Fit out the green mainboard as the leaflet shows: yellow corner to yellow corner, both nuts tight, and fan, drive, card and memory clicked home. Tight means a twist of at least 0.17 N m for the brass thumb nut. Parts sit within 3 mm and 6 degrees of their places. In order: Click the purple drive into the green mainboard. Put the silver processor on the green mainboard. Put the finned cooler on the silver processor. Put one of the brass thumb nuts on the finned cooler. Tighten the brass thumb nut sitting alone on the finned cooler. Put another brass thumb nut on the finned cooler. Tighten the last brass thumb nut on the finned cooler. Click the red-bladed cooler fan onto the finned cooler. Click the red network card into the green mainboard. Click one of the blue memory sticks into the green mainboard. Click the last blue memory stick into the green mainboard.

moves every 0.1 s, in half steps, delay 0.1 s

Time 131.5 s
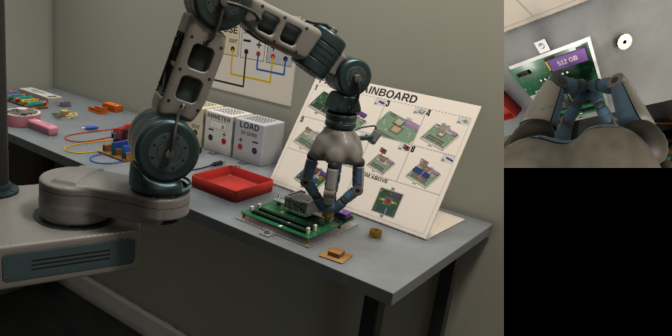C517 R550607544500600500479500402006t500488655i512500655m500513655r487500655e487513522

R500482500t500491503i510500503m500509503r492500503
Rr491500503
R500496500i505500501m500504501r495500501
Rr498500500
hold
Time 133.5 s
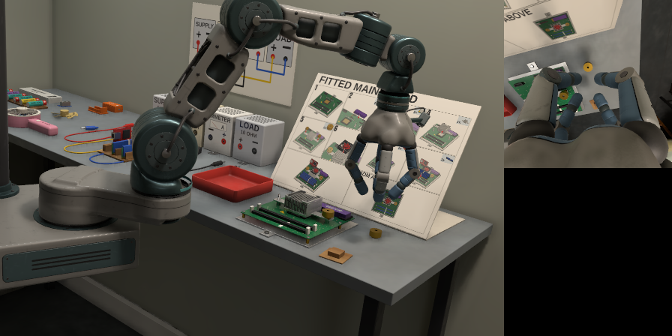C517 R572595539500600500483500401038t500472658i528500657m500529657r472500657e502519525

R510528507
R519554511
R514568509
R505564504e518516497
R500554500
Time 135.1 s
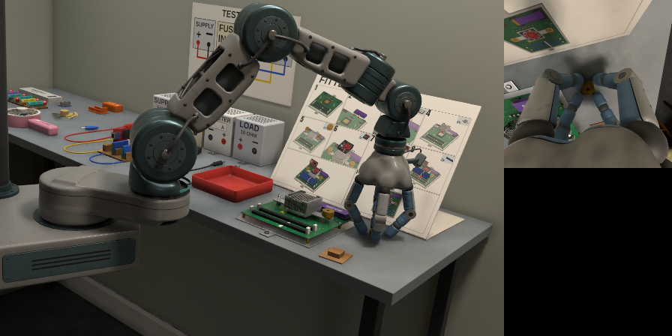C517 R574616541500600500483500401030t500476658i525500657m500525657r475500657e509525526

Rt500505500i496500500m500496500r504500500
Rt500505499i496500500m500496500r504500500
Rt500506499i496500500m500496500r504500500
Rt500501500i496500500m500501500r504500500
R500496500i498500500m500501500r502500500
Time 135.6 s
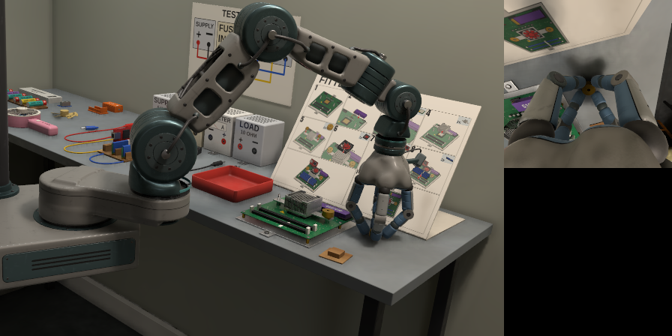C517 R574616541500600500484500401022t500482658i521500658m500522658r479500657e509525526

R500474500502498499500t500503498i496500498m500495498r504500498
R500446500502490499500t500506497i491500496m500490496r508500496
R500426500501470494500t500506497m500490496r509500496
R498424501500448490500i492500496r508500496
R496430501500436487500
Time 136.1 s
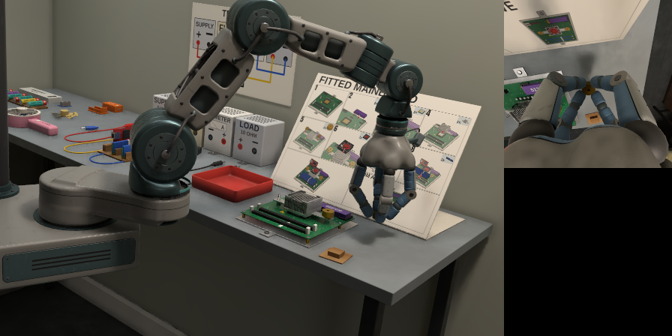C517 R574603541504600501505501400020t500482657i519500657m500521657r480500657e503521524

R491438502500434487500
R486446505497436487500
R480452507496436485500
R476458511496434485500
R469466512495434486500
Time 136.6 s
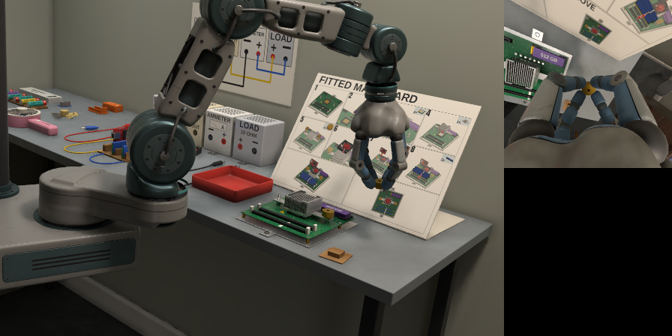C517 R570588543517598506565493424020t500482657i519500657m500521657r480500657e491515520

R464474515493436488500
R461482518491436489500e456490476
R461488518491434489500e459492476
R461492518491434489500
R459496519490436490500
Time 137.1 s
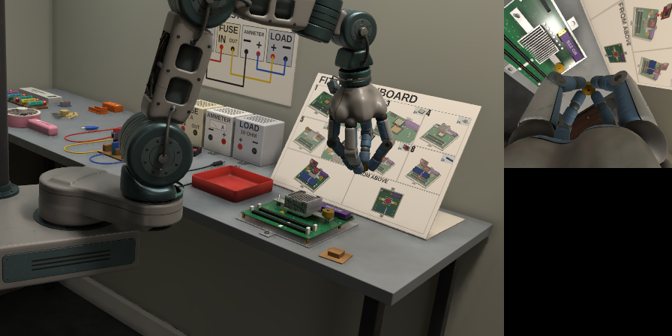C517 R561584547523597510593481469020t500482657i519500657m500521657r480500657e479512514

R461498518490436493500
R462500516489436496500
R462500519486434498500
R460500520486434501500
R460498520484436502500
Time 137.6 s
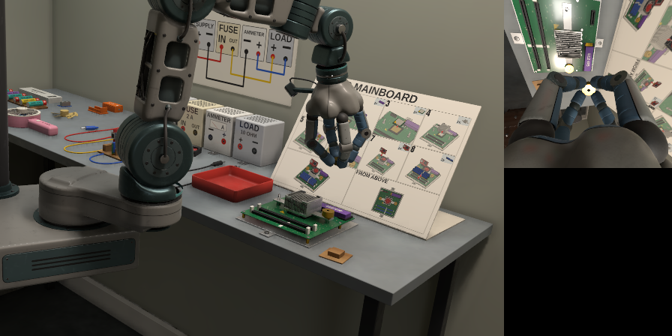C517 R550584552521597512593477529020t500482657i519500657m500521657r480500657e473511512

R461500518485436504500
R460500520485434504500
R459500519485434504500
R456502521486436505500
R456506521488436507500
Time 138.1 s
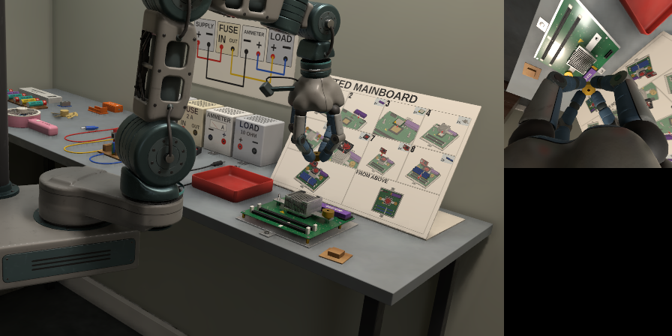C517 R539584557511599508560486579020t500482657i519500657m500521657r480500657e471511513

R454510522488434507500
R454520522489434506500
R456532521490436507500
R465548517492438509500i492499497r508499497
R477560513492444509500i492499497r508499497
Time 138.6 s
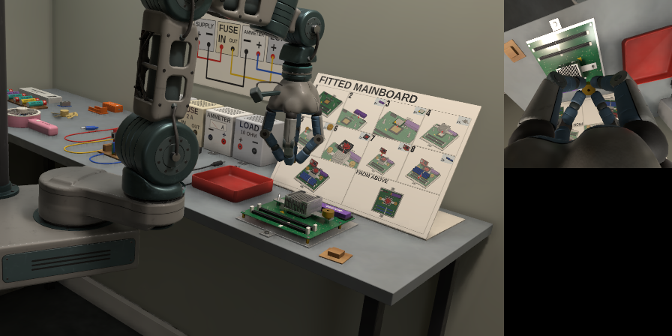C517 R527591562502600503506497600020t500482657i519500657m500521657r480500657e472511515

R488560507495466504500i492499496r508499496
R496554501498488501500i492499496r508499496
R499542498i492499496r508499496
R500532500i492498496r508498496
R501518502i492498496r508498496
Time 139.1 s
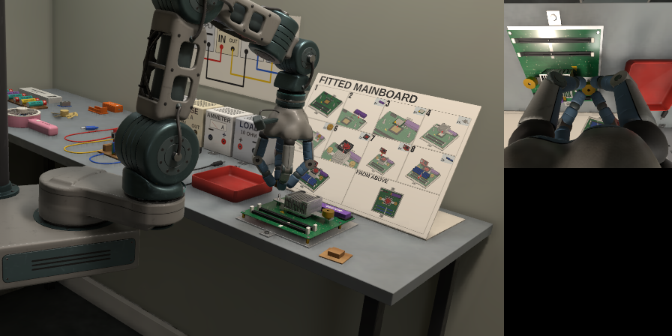C517 R526604563499600500490500600020t500482657i519500657m500521657r480500657e476511519

R500506500i492498496r508498496
Ri492498497r508498497
Ri492498497r508498497
Ri492498497m500492497r508498497
R500504500502500499500i492498496r508498496
R500510500i492498496r508498496
R500512500i492498496r508498496
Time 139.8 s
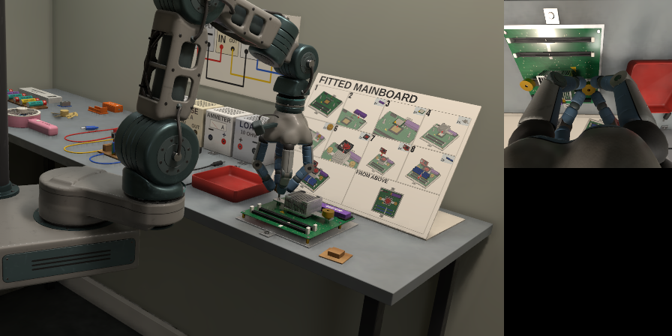C517 R526606563500600501491499600020t500482657i519500657m500521657r480500657e476511519

R500512500i492498496r508498496
R500512500i492498496r508498496
R500510500i492498496r508498496
R500506500i492498496r508498497
Ri492498497r508498497
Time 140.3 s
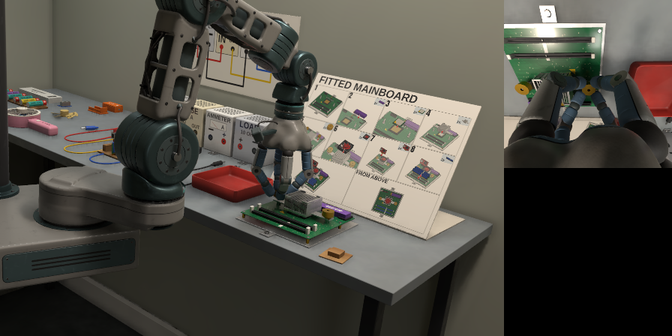C517 R526609563500600501491499600020t500482657i519500657m500521657r480500657e477512519

R500502500i492498497r508498497
Ri492498496r508498496
Rt500504498i494499497m500494498r506499497
Rt500501499i498499499m500498499r502499499
R500498500t500499500i501500500m500501500r499500500
R500494500t500497500i503500500m500503500r497500500
R500488500m500503500
R500478500r498500500
R500474500t500498500m500499500r499500500
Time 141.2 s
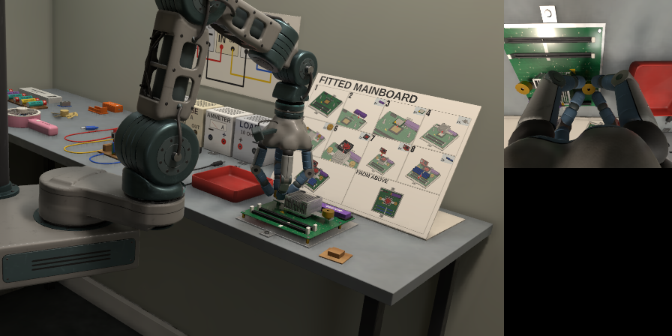C517 R526607563500600501491499600025t500479657i522500657m500524657r478500657e476511519

R500482500t500498500m500499500
Rt500498500i501500500
hold
hold
R500498503t500511500i489500500m500488500r511500500
R499498506497492500500
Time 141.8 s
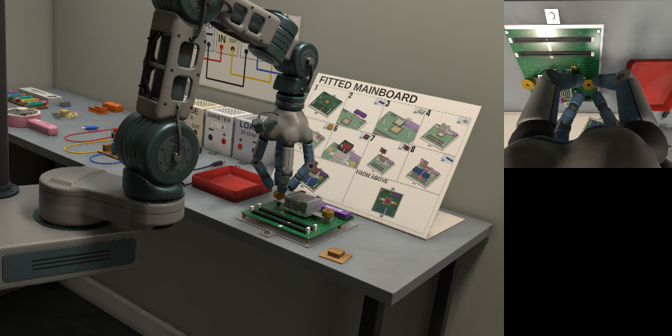C517 R526604563500600501491499600024t500479657i522500657m500522657r478500657e475511518

R501498504497460500500t500508500i492500500m500492500r508500500
R501500502500424500500t500508496i487500494m500487493r513500494
R500500497500406500500t500502500i497500500m500498500r502500500
R499500498500404500500t500510495i485500491m500484491r515500491
R498500501500404500500t500504498i493500496m500492496r508500496
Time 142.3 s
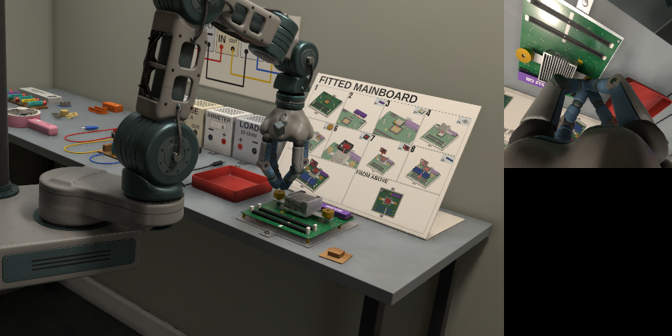C517 R526604563500600500433500574003t500489656i511500656m500511656r489500656e476512518

R500500500500402500500t500498501i502500501m500502501r498500501
R500498500500402500500t500501500i498500499m500498499r502500499
R500500500500402500500t500501500i497500499r502500499
R500500500500402500500
R500502500500410500500
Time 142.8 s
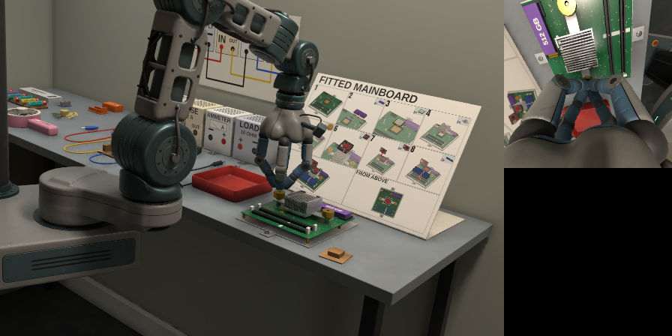C517 R526603564499600500400499494004t500488657i512500656m500512657r488500656e476512518

R500516500500442500500e508506497
R500530500500486500500
R502524499500544500500
R500518500500590500500t500503498i494500497m500494497r506500497
R499518498500612500500
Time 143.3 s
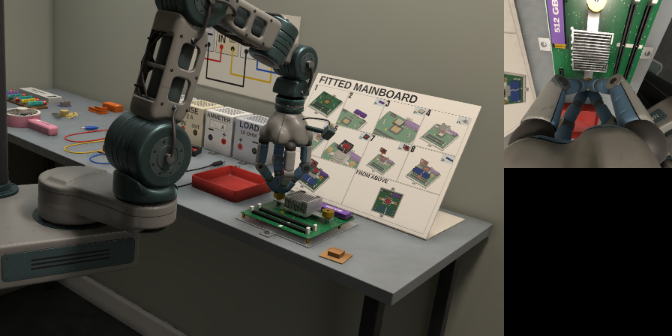C517 R526606564500600500401500511004t500489656i511500656m500511656r488500656e477512518

R499518498500616500500
R500518500500616503500t500503499
R500516500500616503500
R500516500500616503500
R498516501500618500500
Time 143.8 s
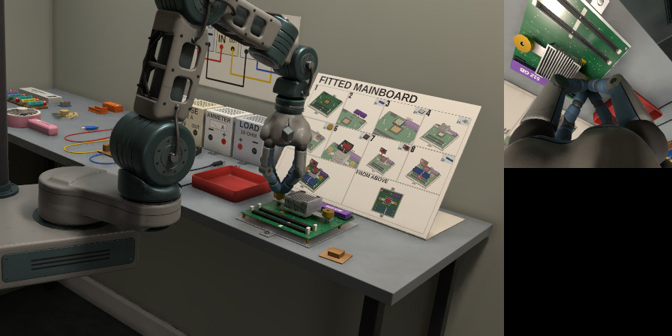C517 R526606563500600500449500586003t500489656i511500656m500511656r488500656e477512519

R498516501500618500500
R498516501500616503500
R498516501500616503500e505504504
R498516501501616502500
R498516501500616500500
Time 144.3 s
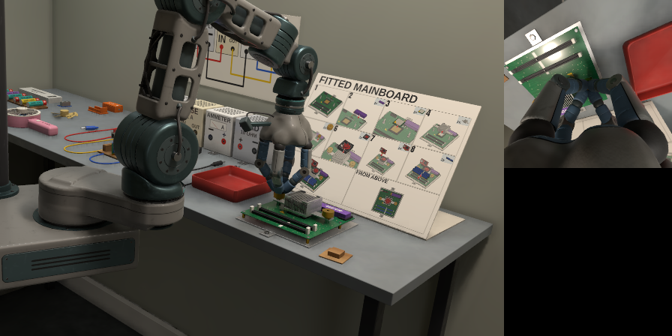C517 R526606563500600500549499587003t500489656i511500656m500511656r488500656e476512519

R498516501500616500500
R500516503500616500500
R500516503501616502500
R501516502501616502500
R501516502500616500500
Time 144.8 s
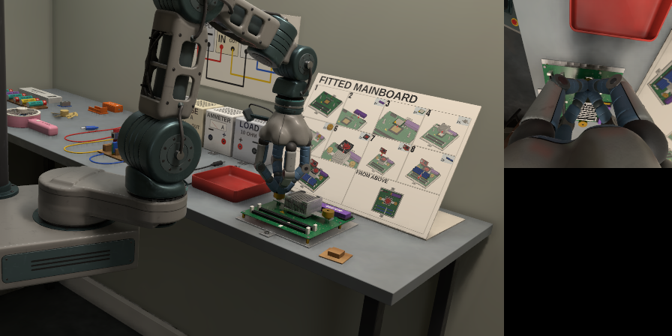C517 R526606563500600500600500502003t500489656i511500656m500511656r488500656e476511521

R501516502500618500500
R501516502500618500500e504500505
R501516502500616500500
R501516502500616500500
R501516502500618500500
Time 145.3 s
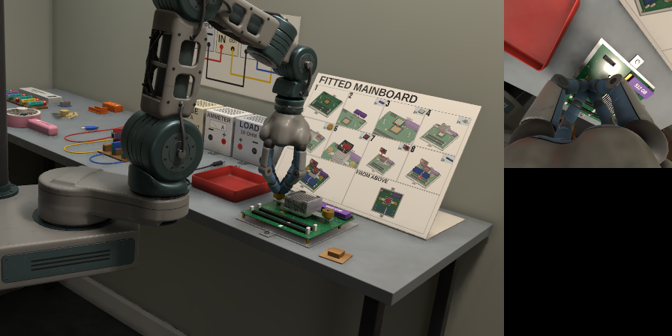C517 R525606563500600500552500414003t500489656i511500656m500511656r488500656e475511522

R501516502500618500500
R501516502500616500500
R501514502498608501500
R501502502498570501500
R500490500500522500500
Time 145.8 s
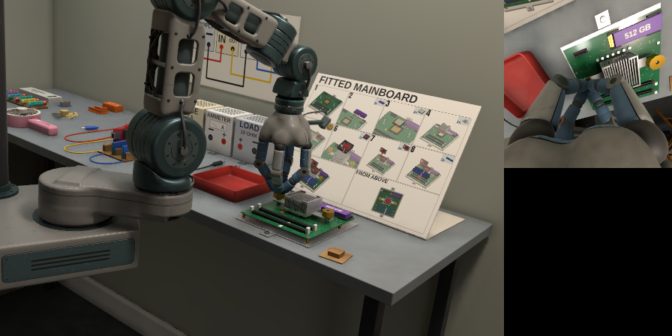C517 R525606564500600500464500407003t500489656i511500656m500511656r489500656e473511525

R502488499500462500500
R499492498500412500500t500504498i493500497m500493497r507500497e507500487
R500500500500390500500t500505498i492500496m500492496r508500496e509500486
R500500500500386500500t500505497i491500495m500491495r509500495
R501500502500386500500t500506497i490500495m500490495r510500495
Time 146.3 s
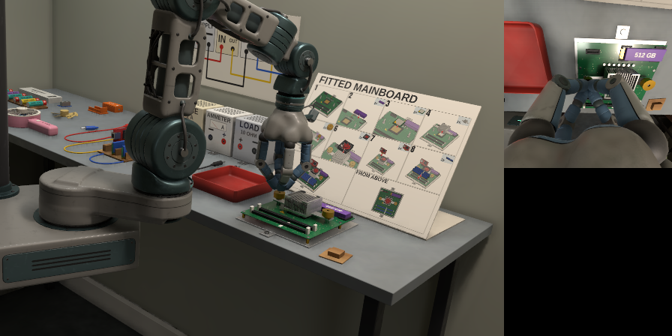C517 R526604563500600500534500406002t500489656i511500656m500511656r489500656e474511522

R500500500500386500500t500507496i489500494m500489494r511500494
R499500498502386499500t500504498i492500496m500492496r508500496
R500500500502386499500t500501500i498500499m500498499r502500499
R501500502500386500500
R500500500498386501500t500501500i498500499m500498499r502500499
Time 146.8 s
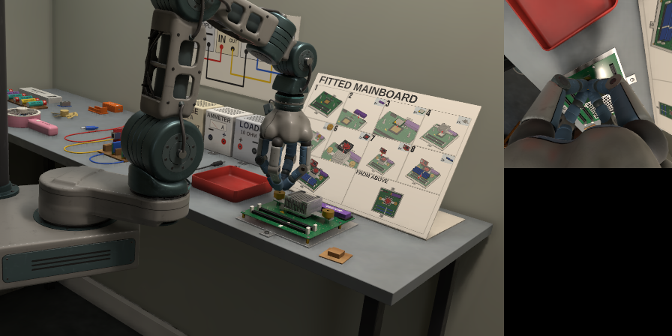C517 R526604564500600500600500492004t500489657i512500656m500511656r488500656e475511520

R499500498498386501500t500501499m500498499
R500500500500386500500
R500500500500386500500m500497499
R500502500500386500500
R500502500500386500500
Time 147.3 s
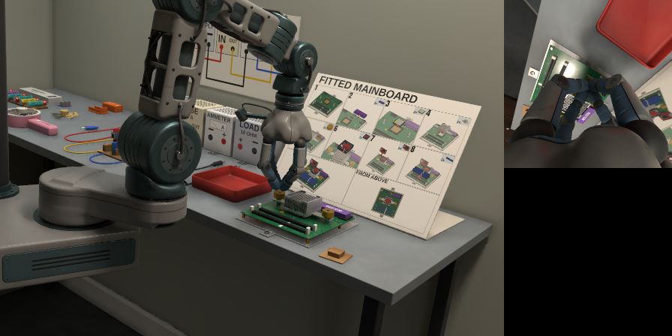C517 R525604564500600500565500576004t500488656i512500656m500512657r488500656e475511519

R500500500500386500500
R500500500500386500500
R500500500500386500500
R500500500500386500500
R500500500500386500500
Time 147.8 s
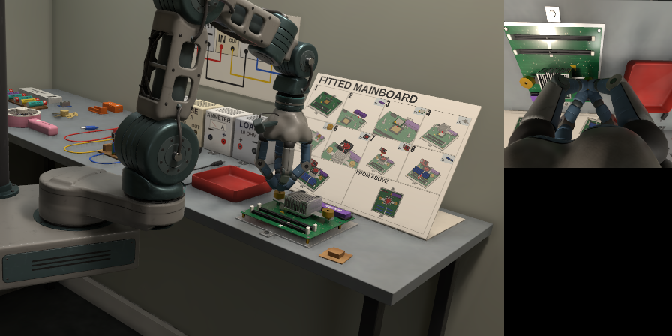C517 R526604564500600500468500595004t500488656i512500656m500512657r488500656e476512519

R500500500500386500500
R500500500500386500500
R500500500500386500500
R500500500500386500500
R500500500500386500500
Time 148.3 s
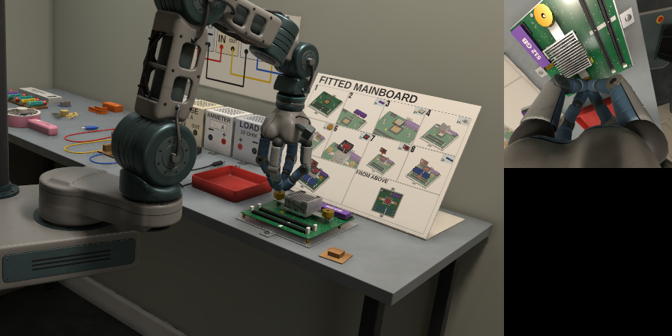C517 R526604563499600500402499520004t500488656i512500656m500512657r488500656e477512518

R500500500500394500500
R500500500500432500500
R500500500502474499500
hold
hold
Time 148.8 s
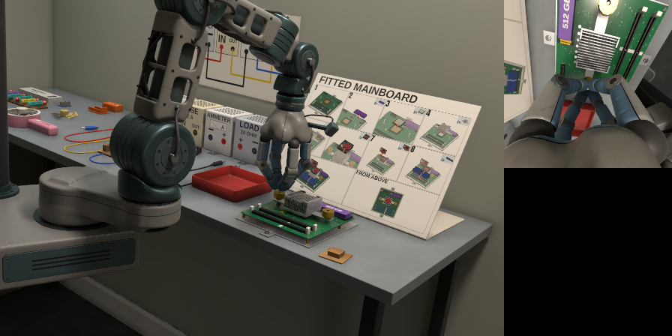C517 R526604564500600500405500469004t500488656i512500656m500512657r488500656e477512518

R500514500
R500526500500508500500e510506503
R500522500500546500500e508506501
R500518500500588500500t500506498i491500496m500491496r509500496e505504504
R500518500498610501500t500515491i477500485m500477485r523500485e504502505
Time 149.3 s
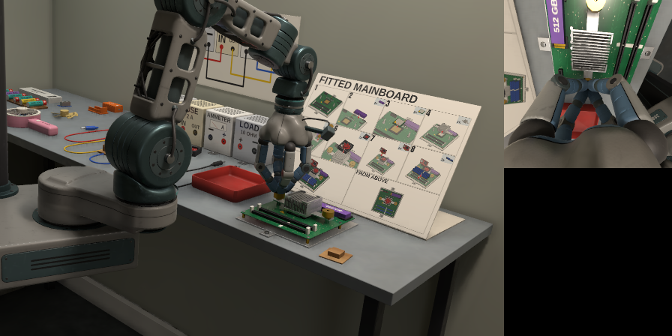C517 R526606564500600501400500500004t500488656i512500656m500511656r488500656e477512518

R500518500498616501500t500524484i465500473m500465473r535500473
R500516500498616501500t500524484i465500472m500465472r535500472
R500516500498616501500
R502514499500616500500t500523484i465500471m500465471r535500471
R500514500500616500500
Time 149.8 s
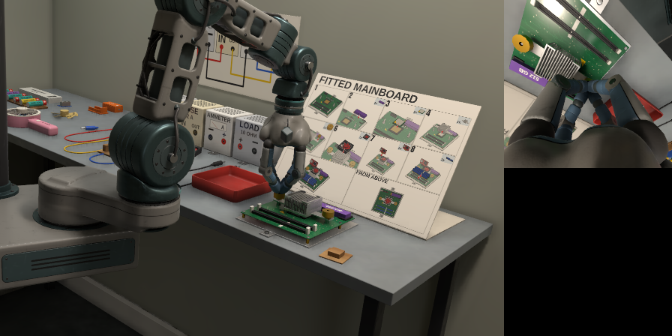C517 R526606564501600500450500586000t500491655i509500655m500509655r491500655e477512519

R500514500500616503500
R500514500500616503500
R500514500498616501500m500464471
R500514500498616501500t500524483i464500470m500464470r536500470
R500514500500616500500e504502502
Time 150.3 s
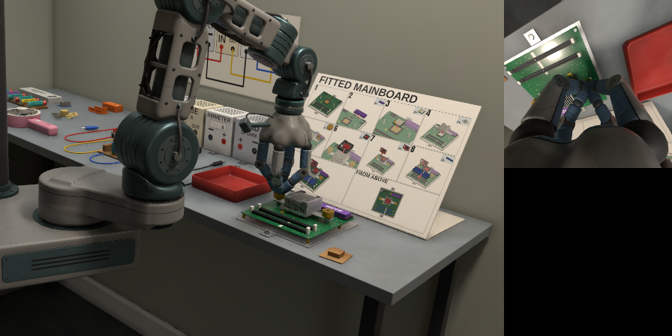C517 R526606564500600500550500587000t500491655i509500655m500509655r491500655e476511520

R499514498500616500500
R500514500501616502500
R500514500500616503500
R498514501500616500500
R498514501500616500500
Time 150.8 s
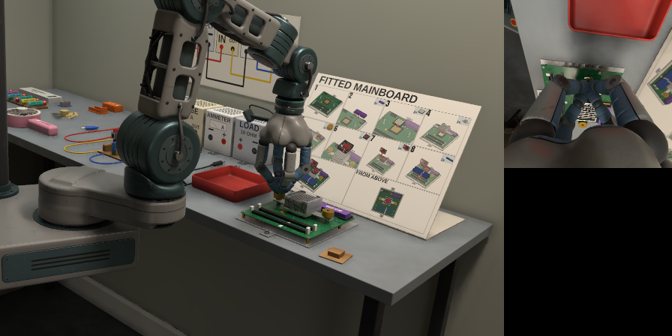C517 R526606563501600500600499501000t500491655i509500655m500509655r491500655e476511520

R498514501501614502500
R498514501501614502500
R498514501498616501500
R500514503498616501500
R500514503500616500500e502500506
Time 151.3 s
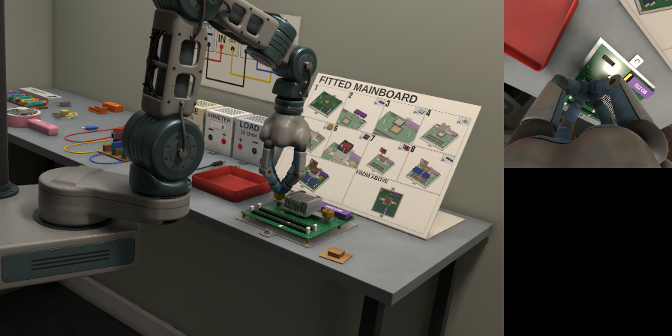C517 R526606563500600499542499409000t500491655i509500655m500509655r491500655e475511523

R500514503502616499500
R501514502500614500500
R501512502500608500500
R501500502500570500500
R501488502500520500500
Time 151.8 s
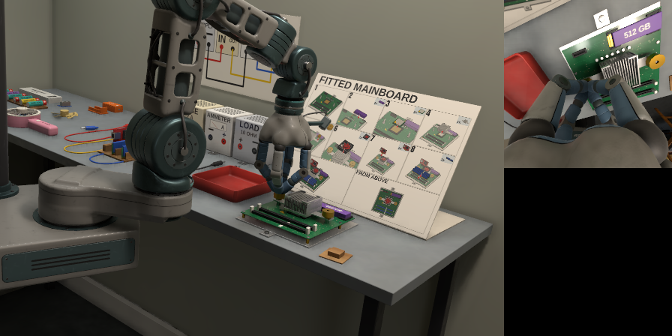C517 R526606563500600499462499407000t500491655i509500655m500509655r491500655e474511524

R501486502500458500500
R498490501500412500500i465500471r535500471
R500498500500390500500
R500500500500386500500t500523484
R500500500500386500500
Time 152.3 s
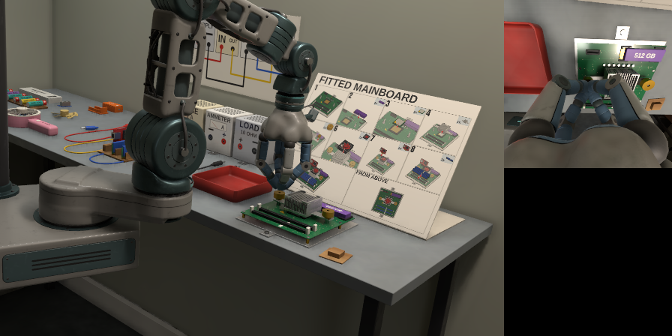C517 R526604564500600499534499406000t500491655i509500655m500509655r491500655e474511522

R500502500500386500500
R500502500501386502500t500519488i470500478m500470478r530500478
R500500500501386502500t500513492i478500485m500478485r522500485e509502488
R502500499500386500500t500507495i487500491m500486491r513500491
R499500498500386500500t500501499i495500497m500495497r504500497
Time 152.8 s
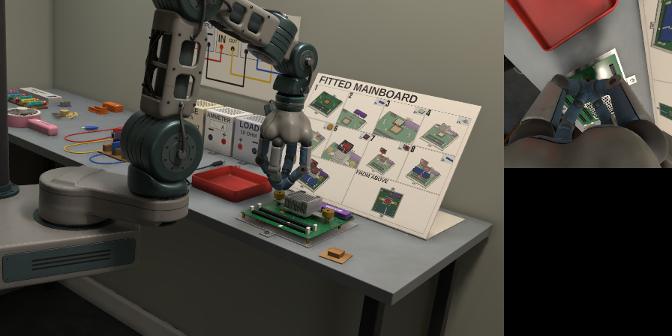C517 R526604563500600500600500492001t500490655i510500655m500510655r490500655e475511520

R500500500500386500500t500498501i501500500m500501500r498500500
R500500500500386500500t500498501i501500500m500501500
R502500499500386500500
R500500500500386500500
R500500500500386500500t500506497i491500495m500491495r509500495
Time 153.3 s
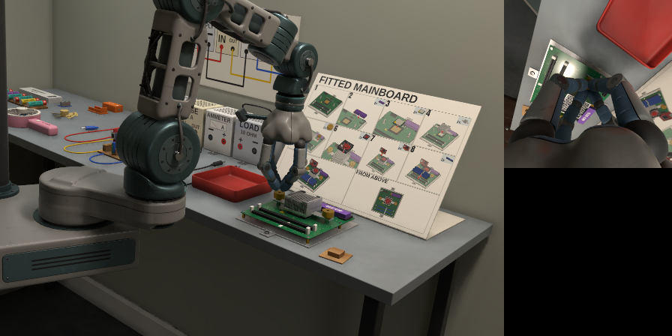C517 R526604563500600500557500582006t500487656i512500656m500512656r487500656e476511519

R500500500500386500500t500517489i474500482m500474482r526500482
R498500501500386500500t500521486i468500476m500468476r532500476
R500500500500386500500t500514491i478500484m500477484r522500484
R500500500500386500500t500507496i487500492m500486492r513500492
R501500502500386500500t500501499i496500497m500495497r504500497
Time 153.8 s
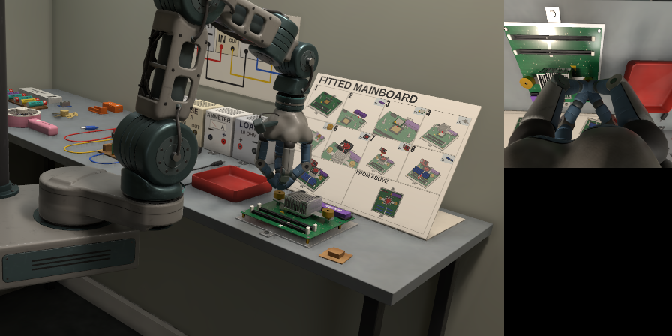C517 R526604563500600500468499595000t500490654i510500654m500510655r490500654e476512518

R500502500500386500500t500497502i503500501m500502501r497500501
R500502500500386500500
R500500500500386500500t500498501m500501500
R500498500502386499500
R500500500502386499500t500511493i483500490m500483489r517500490
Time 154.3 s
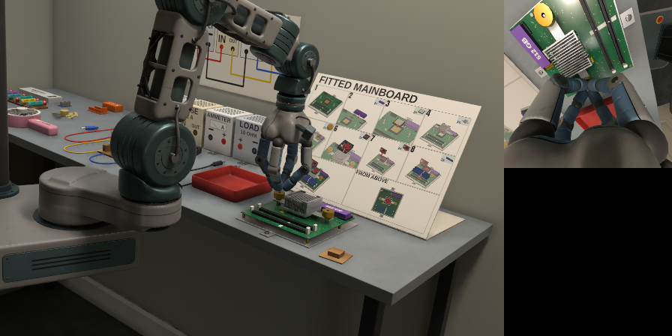C517 R526604564499600500402499520007t500487656i513500655m500513656r487500655e477512518

R499500498500394500500t500523485i467500475m500467474r533500475
R500500500499432498500t500528479i461500464m500461464r539500465
Rt500521485i469500473m500468473r531500474
R500500500500496500500t500515490i476500482m500476482r524500482
Rt500509495i484500489m500484489r516500489
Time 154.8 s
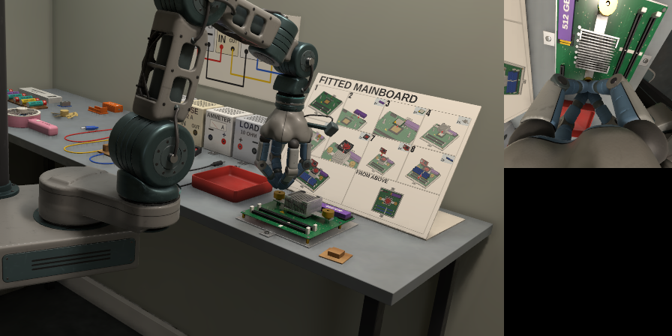C517 R526604563500600500405500469000t500491654i509500653m500509653r491500653e477512518

Rt500504498i492500495m500492495r508500495
Rt500498501i501500500m500501500r499500500
Rt500496502i505500502m500504502r495500502
hold
R500510500m500502501
R500524500500502500500t500508496i489500494m500489493r511500494
R500524500500534500500t500520487i471500479m500471479r529500479e508508501
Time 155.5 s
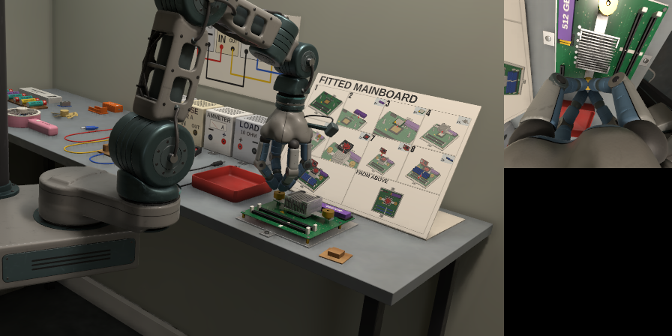C517 R526607563500600500405500470007t500487655i513500655m500513655r487500655e478512519

R500512500500578500500t500528479i459500464m500459464r541500464
R500512500500606500500t500528479m500458464
R498510501500614500500t500529480i458500465r541500465
R498510501500616500500m500457464r542500465
R498512501498616501500
